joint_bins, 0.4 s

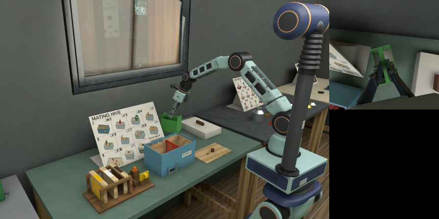R joints -7 45 3 73 10 41 -29, 719 154 165, 33 21 -92, 53 -85 0, 14. Torso joints 403. Base. Camera -559 1027 760, 79 -51 -34, -53 -85 1

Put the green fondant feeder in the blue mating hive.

103 76 113 186 121 119 171 13 128 128 128 128
